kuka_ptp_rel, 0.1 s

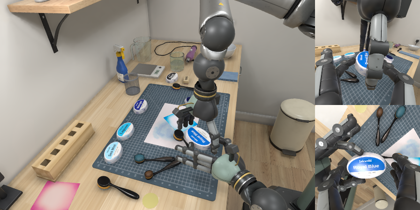R joints 122 49 -126 122 -68 7 -117, 467 -259 909, 7 1 -100, 10 -100 0, 117, tips 0 -68 145, 23 67 147, 0 67 147, -23 66 147. L joints 18 -2 -28 86 -59 -1 104, 469 -236 903, 5 -100 0, -100 -5 0, 58, tips 0 40 145, 23 -88 141, 0 -36 146, -23 -88 141. Torso joints 681. Camera 758 122 1393, -31 -73 -61, -90 43 -7

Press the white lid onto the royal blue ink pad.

R: GRIP(102.5)
R: SET_thumb({thumb_x 0.0, thumb_y 3.7, thumb_z 0.0})
R: SET_index({index_x 0.0, index_y -3.8, index_z 0.0})
R: SET_middle({middle_x 0.0, middle_y -3.4, middle_z 0.0})
R: SET_ring({ring_x 0.0, ring_y -3.3, ring_z 0.0})
L: GRIP(42.7)
